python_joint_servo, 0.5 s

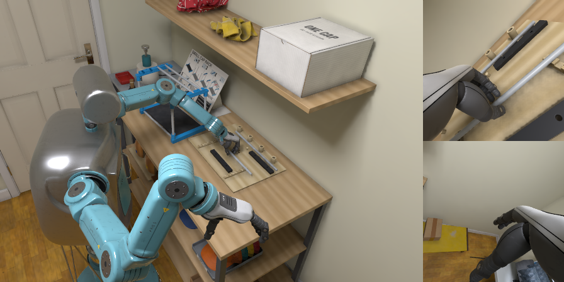R joints 118 64 -44 76 67 -115 9, 439 -514 512, 9 -1 -100, 98 -17 9, 96, tips 15 -12 123, 21 106 124, 4 106 125. L joints 96 38 -119 73 56 -47 81, 641 317 31, 0 0 -100, -93 -37 0, 20, tips 15 -29 124, 22 -64 125, 4 -64 125. Torso joints 315. Base. Camera 297 -938 1122, 15 77 -62, 99 -16 4
right.servo_j([2.056, 1.124, -0.761, 1.335, 1.165, -1.999, 0.164])
right.gripper.move(0.096)
right.move_thumb(0.015, -0.012, 0.123)
right.move_index(0.021, 0.106, 0.124)
right.move_middle(0.004, 0.106, 0.125)
left.servo_j([1.671, 0.657, -2.074, 1.274, 0.977, -0.822, 1.411])
left.gripper.move(0.020)
left.move_thumb(0.015, -0.029, 0.124)
left.move_index(0.022, -0.064, 0.125)
left.move_middle(0.004, -0.064, 0.125)
torso.move(0.315)
base.move(0.000, 0.000, 0.000)

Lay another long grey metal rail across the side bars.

left.servo_j([1.663, 0.655, -2.074, 1.269, 0.971, -0.816, 1.415])
left.gripper.move(0.011)
left.move_thumb(0.015, -0.034, 0.124)
left.move_index(0.022, -0.059, 0.125)
left.move_middle(0.004, -0.059, 0.125)
